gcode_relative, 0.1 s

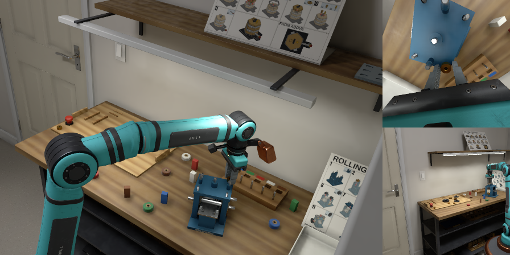R 676 -248 167, 0 0 -100, 50 86 0, 30. Base. Camera -253 -735 1014, 68 51 -53, 64 -77 9

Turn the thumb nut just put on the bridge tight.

G91 G1 X0.0 Y0.0 Z0.0 A-0.1 B0.1 C11.9 S30.0
